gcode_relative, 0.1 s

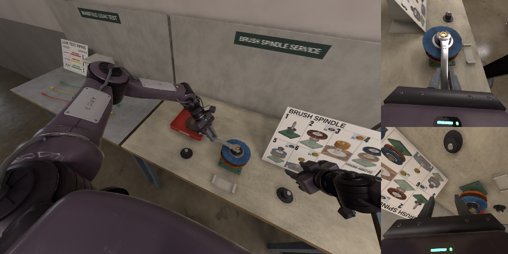R 493 -215 209, 58 21 -79, -70 62 -35, 50. L 549 121 131, -12 -66 -74, -99 15 2, 20. Base. Camera 118 35 713, 58 29 -76, 45 -89 0

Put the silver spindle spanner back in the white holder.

T1 G91 G1 X0.4 Y-0.2 Z-0.2
T2 G91 G1 X-3.0 Y-0.4 Z-0.1 A0.4 B0.1 C1.4 S0.0
